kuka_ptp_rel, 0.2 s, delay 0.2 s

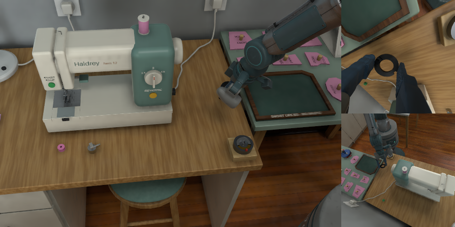R joints 26 27 121 0 13 -21, 513 -239 90, 30 -15 -94, 10 99 -12, 55. Torso joints 90. Camera 361 473 833, 27 -58 -77, -88 -47 4

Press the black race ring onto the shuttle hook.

PTP_REL {A1 -1.57, A2 -3.83, A3 5.43, A4 0.88, A5 -0.52, A6 -14.44}
GRIP(47.3)
